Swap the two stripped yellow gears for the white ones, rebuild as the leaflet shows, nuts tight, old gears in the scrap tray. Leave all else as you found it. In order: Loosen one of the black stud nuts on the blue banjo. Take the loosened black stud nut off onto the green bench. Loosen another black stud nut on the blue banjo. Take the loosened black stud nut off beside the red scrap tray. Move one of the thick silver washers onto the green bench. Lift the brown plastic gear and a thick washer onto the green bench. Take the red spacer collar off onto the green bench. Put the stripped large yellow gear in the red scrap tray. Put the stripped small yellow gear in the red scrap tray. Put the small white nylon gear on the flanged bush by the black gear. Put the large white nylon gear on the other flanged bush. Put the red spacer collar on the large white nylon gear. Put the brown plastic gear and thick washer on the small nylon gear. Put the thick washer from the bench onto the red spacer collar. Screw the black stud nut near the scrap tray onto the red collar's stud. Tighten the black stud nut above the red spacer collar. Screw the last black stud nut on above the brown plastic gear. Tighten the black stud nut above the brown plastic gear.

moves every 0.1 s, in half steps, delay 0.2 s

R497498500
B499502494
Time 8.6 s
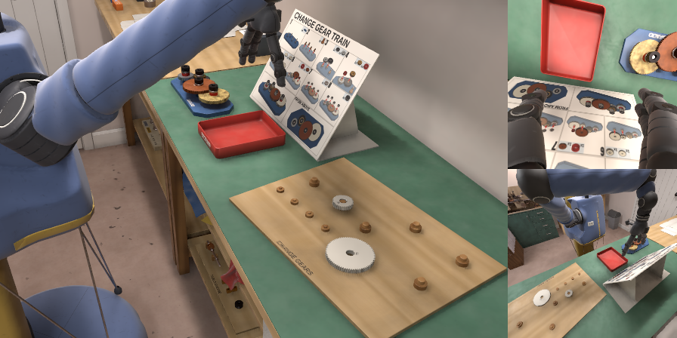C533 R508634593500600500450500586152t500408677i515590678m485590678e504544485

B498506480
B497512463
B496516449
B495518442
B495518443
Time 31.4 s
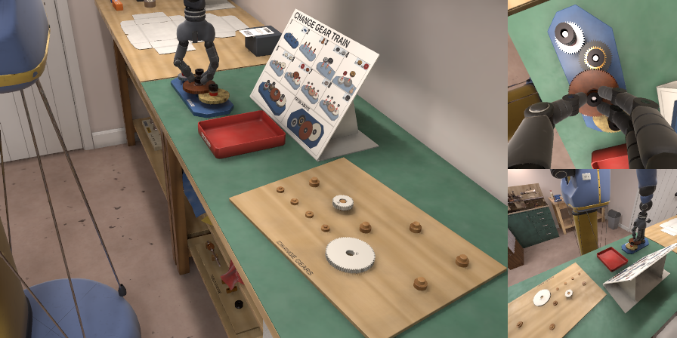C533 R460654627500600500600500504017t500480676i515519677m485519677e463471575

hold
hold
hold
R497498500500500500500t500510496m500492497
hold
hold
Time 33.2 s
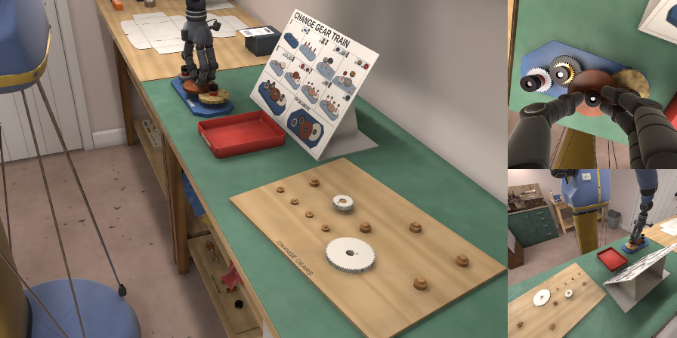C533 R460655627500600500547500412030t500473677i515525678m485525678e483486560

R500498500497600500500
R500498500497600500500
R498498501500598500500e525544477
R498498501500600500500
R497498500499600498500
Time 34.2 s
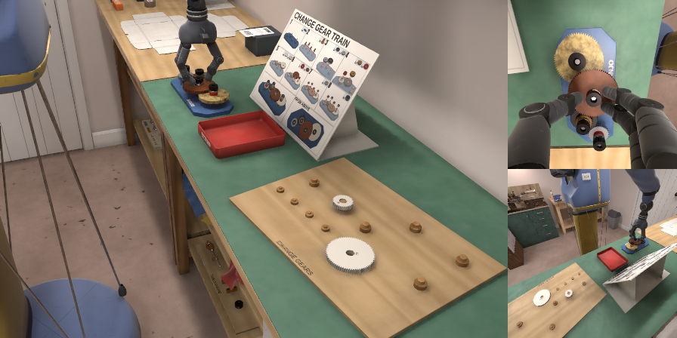C533 R461655627500600500401500487032t500472677i515526678m485526678e497509545

R497498500498594501500
R496498498498596501500e512538482
R496500501500596500500
R496500501500592500500
R496498501498586501500e506522491
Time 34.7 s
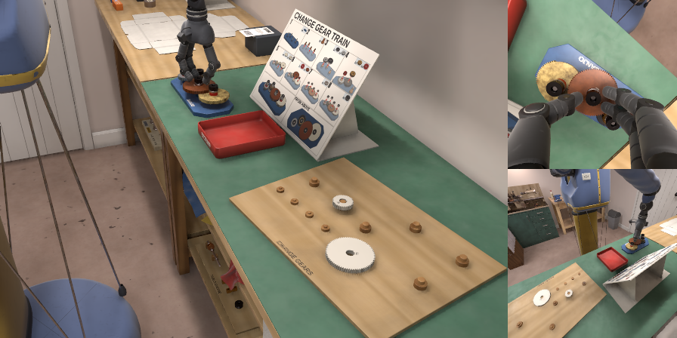C533 R461655626499600500431499572032t500472677i515526678m485526678e501520539

R496498501497584500500e500510503
R497496502497586500500
R494498502498590501500e506536488
R497500500500594500500
R497500500500596500500e506534488
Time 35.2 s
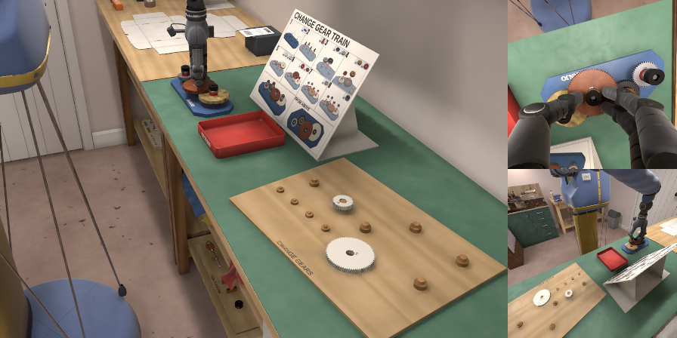C533 R460654626500600500508500600032t500472677i515526678m485526678e502527537

R496500501498586501500
R495496504500550500500
R497498502499516498500
hold
hold
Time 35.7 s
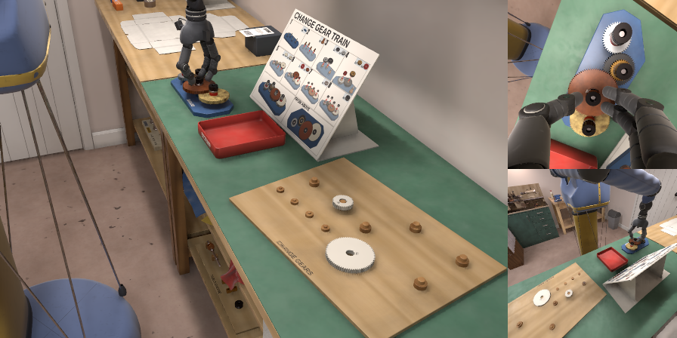C533 R460655626500600501570500572032t500472677i515526678m485526678e503533535

R497498500500498500500t500505500i500496500m500495500
R497498500500490500500t500512500i500489500m500488500
R498498501500458500500i500489500
R498498501500424500500t500501499i500499500m500499499
R498498501502410499500t500504497i500499498m500499498e494464512
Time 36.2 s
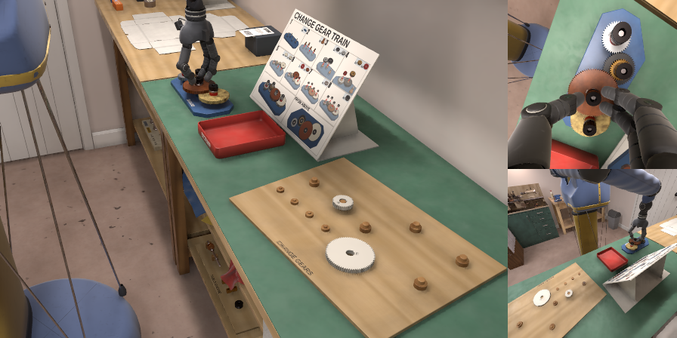C533 R460655626500600500564500577019t500478677i515521678m485520679e502532536

R500500503502406499500t500509495i500496497m500495497
R500498503502406499500t500510496i500494497m500494497
R500496503500406500500t500511496i500494498m500493498e494464512
R498498501500404500500
R500496503502406499500e493462510
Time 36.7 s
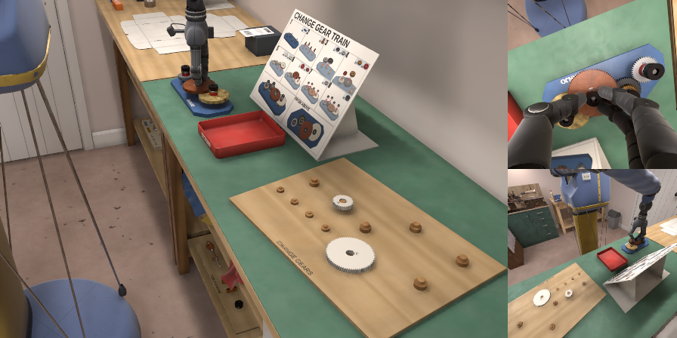C533 R460655626500600500482500598017t500479676i515519677m485519677e501522539

R500496503502406499500
R498496504500406500500e487462519
R498498504500404500500
R497498502502402499500e486462518
R497496502502400499500
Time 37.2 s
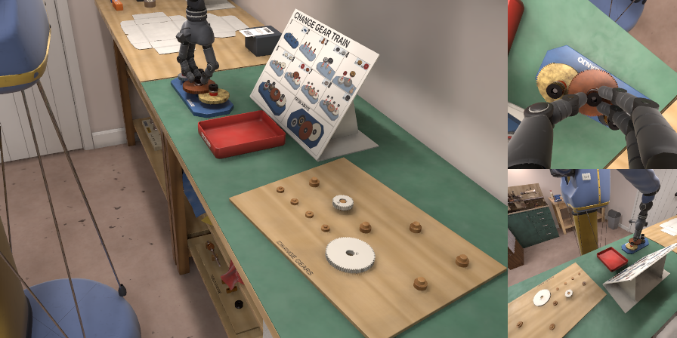C533 R461655627500600500411500546017t500479676i515519677m485519677e498511544

R497498502500402500500e484462519
R497498502500402500500
R497498502502402499500e479460522
R496498501502402499500
R496498501500402500500e476462525
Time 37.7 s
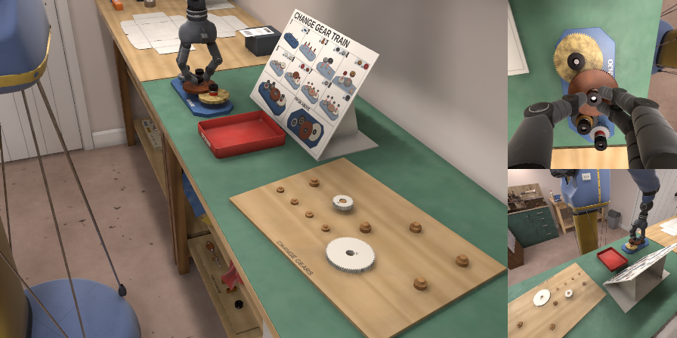C533 R461655627500600500411500454017t500479676i515519677m485519677e492499550

R496498501500400500500
R494498499502398499500e471462528
R494498499503398500500
R494498499503400500500e470464527
R496498498502402499500
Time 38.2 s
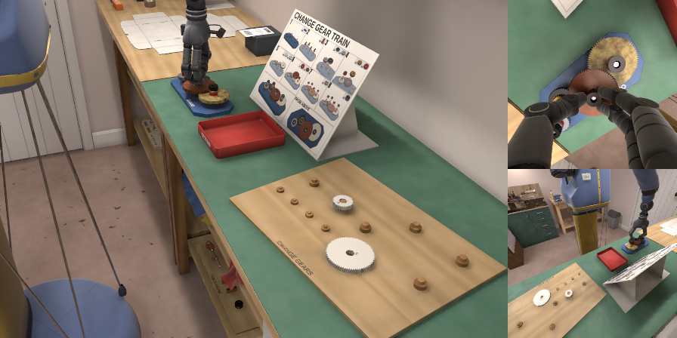C533 R460654628500600500488500401017t500479676i515519677m485519677e485488558

R496500498502400499500
R496498498500398500500e464466529
R498498497500398500500
R498500497502398499500e459472532
R498500497503398500500
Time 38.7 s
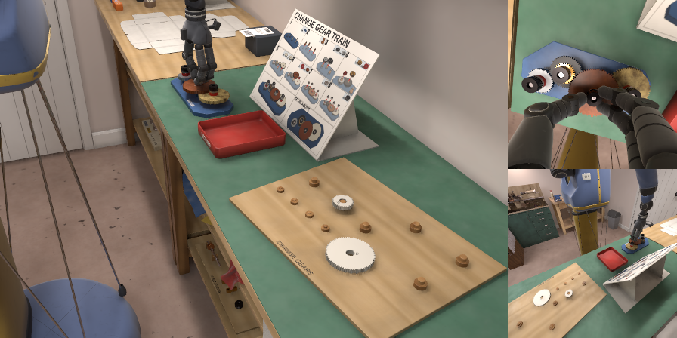C533 R460654627500600500575500434017t500480676i515519677m485519677e474477567

R498500497501396502500e456476534
R498500497500410500500
R499498498500450500500
hold
hold
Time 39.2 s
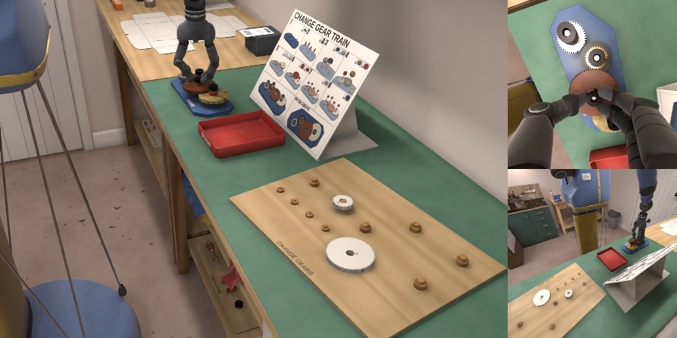C533 R460654627500600500598500518017t500480676i515519677m485519677e462470576

Rt500509497e514510492
R499500498500506500500t500504499i500497499m500497499e530518481
R498500501500536500500t500499500i500501500m500501500e550530466
R498498501500570500500t500498500i500502500m500502500
R498498501500588500500t500497500i500503500m500503500
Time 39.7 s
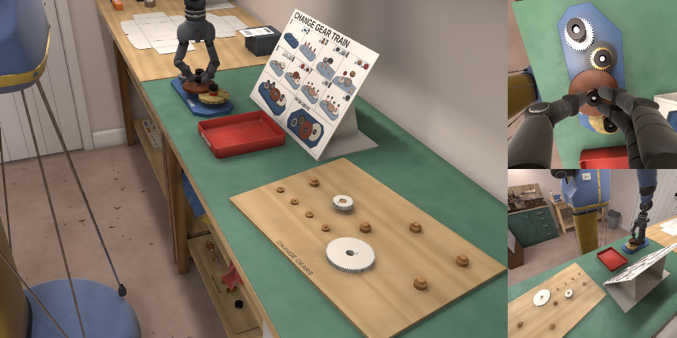C533 R460654627500600500599500515017t500479676i515519677m485519677e468473571

R498498501499598498500t500497500i500504500m500504500
R497498502497602500500
R500498503498602501500t500498500m500503500e539540469
R500498503500602500500t500498500m500502500
R497498502499600498500t500498500i500502501m500502500
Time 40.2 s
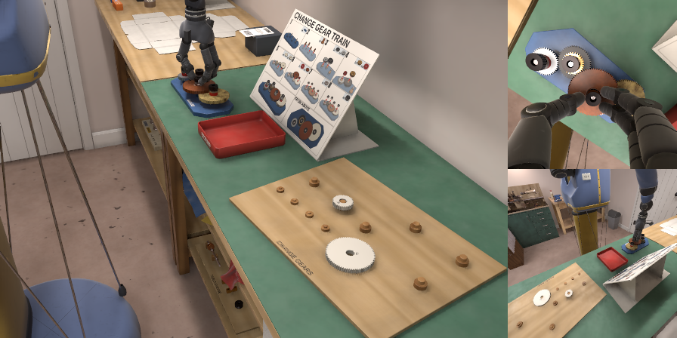C533 R460654627499600500573500432026t500475676i515524677m485524678e480483561

R498498501497598500500t500498500e533542474
R500498500498598501500
R500498500499598498500e530542473
R500498500499598498500
R498498501498598501500e524544478
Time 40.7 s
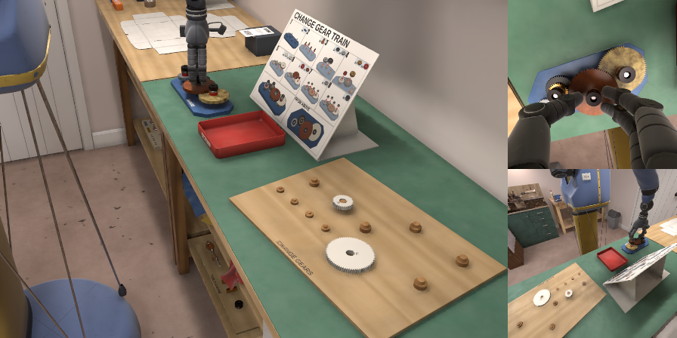C533 R460654627499600500486500401031t500472676i515526678m485526678e489494553

R498498501498598501500
R499498498499598498500
R499498498499596498500e517542483
R498498501497596500500
R496498501498598501500
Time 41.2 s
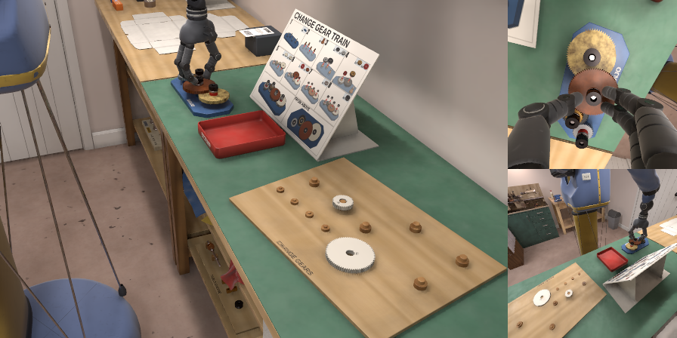C533 R461654627500600500411500454031t500472676i515526678m485526678e496506546

R497498500500598500500e516542478
R499498498500596500500
R496498498498594501500e511540485
R496498501498594501500
R496498501498594501500
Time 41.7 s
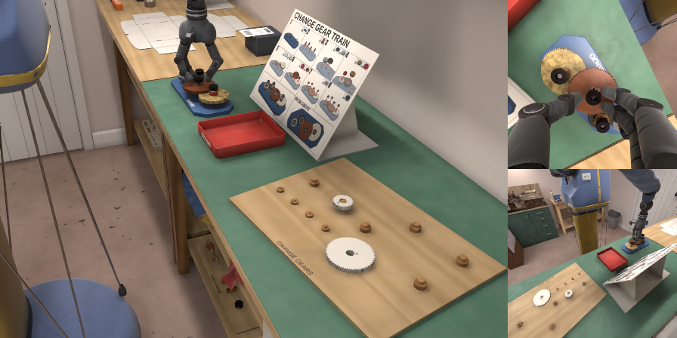C533 R460654627500600501411499545031t500472676i515526678m485526678e500517540

R497500500498590501500e502520496
R496500501497586500500
R496496501499576498500e504516495
R496498501500544500500
hold
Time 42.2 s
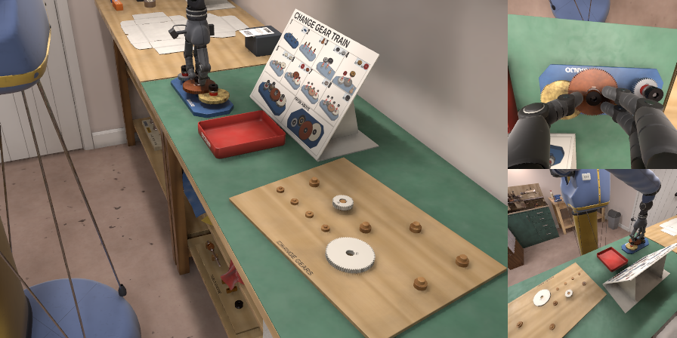C533 R460654626500600500476500597031t500472676i515526678m485526678e501524538

hold
hold
Rt500504500i500495500m500496500
Rt500511500i500489500m500489500
Rt500511500i500489500m500489500
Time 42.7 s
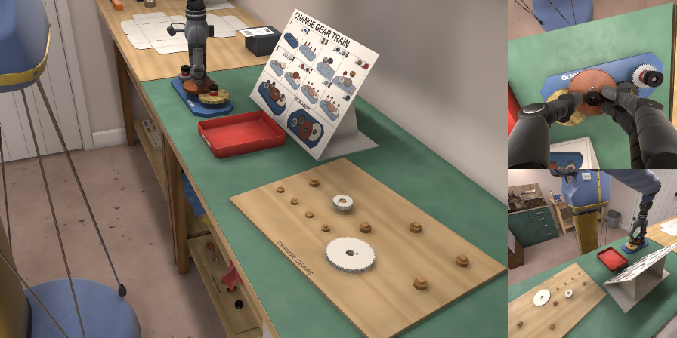C533 R460654626500600500488500599030t500473676i515525678m485525678e502524538

Rt500501500i500499500m500499500
Rt500503497i500499498m500499498
Rt500508496i500496497m500495497
R498498501500492500500t500510496i500494497m500494497
R498496501500456500500t500510497i500493498m500493498
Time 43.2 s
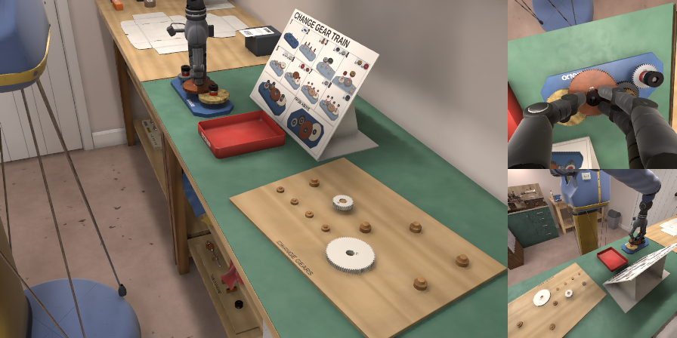C533 R460654626500600500488500599019t500478676i515519677m485520677e502524538

R500496503500420497500
R498496504500406497500t500510497m500493498e490462517
R498496504500406500500
R498498504500406500500e489462515
R498498504502404499500
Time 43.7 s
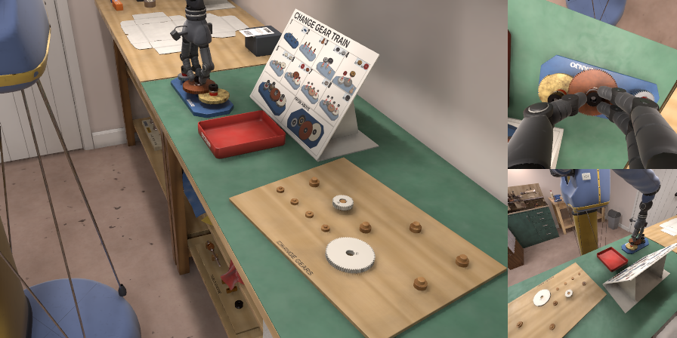C533 R460654626500600500427500568017t500479676i515518677m485519677e500517541

R498496504502402499500e487462517
R498498504500402500500e484460522
R498498504500402500500
R497498502500402500500e482462520
R497498502502402499500
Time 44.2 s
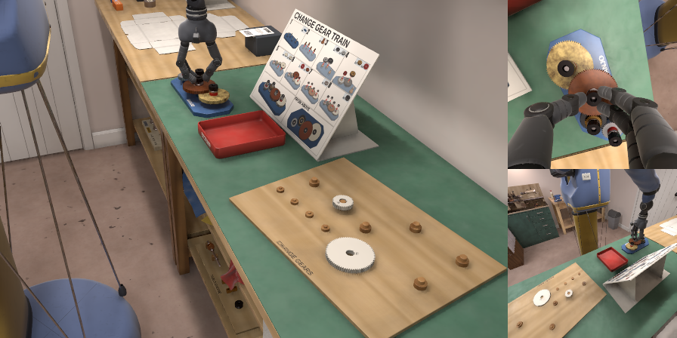C533 R461654627500600500402500482017t500479676i515518677m485519677e495505547

R495498504503402500500e478462524
R495498504501402502500
R497498502500402500500
R496498501502402499500e473464527
R496498501502402499500
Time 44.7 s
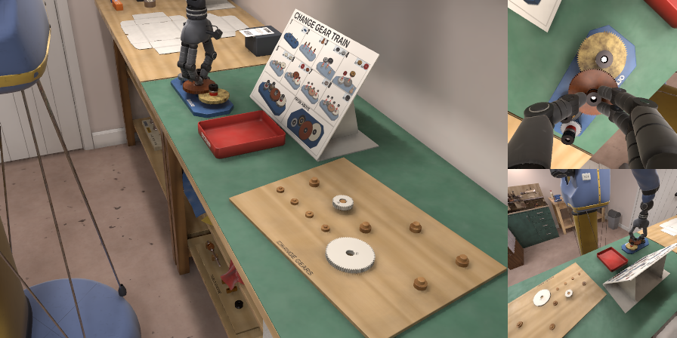C533 R461654627500600500458500409017t500479676i515518677m485519677e489493554

R496498501500402500500
R496500501500402500500e470464527
R496500498503400500500
R496498498503400500500e466466527
R499498498502400499500
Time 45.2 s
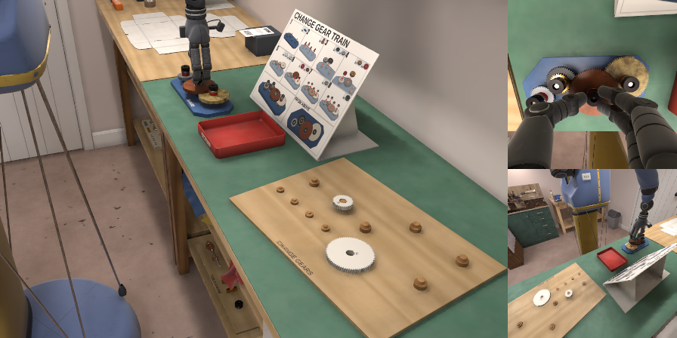C533 R460654628500600500550500413017t500479676i515518677m485519677e480482562

R499498498500398500500
R497498500501398502500e459472532
R499498498503398500500
R499496498502404499500
R499498498500442500500
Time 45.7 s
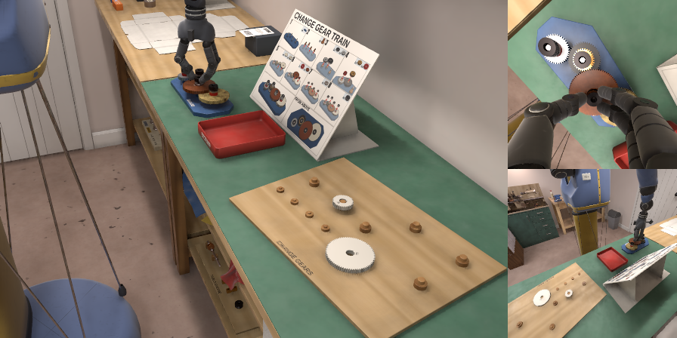C533 R460653627500600500600500494017t500479676i515518677m485519677e468473571

R499498498500482500500
hold
R499498498500500500500
hold
R500496500
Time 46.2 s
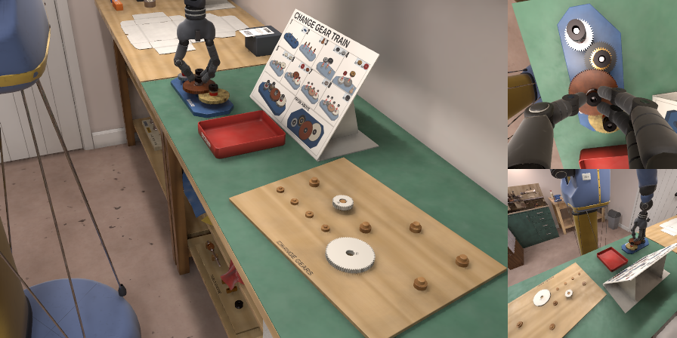C533 R460653627500600500598500520017t500479676i515518677m485519677e464471574

R498486501
R500476503500504500500e521496475
R505470511500524500500e559522448
R515472521500550500500e587554430
R526480533500570500500e579570443
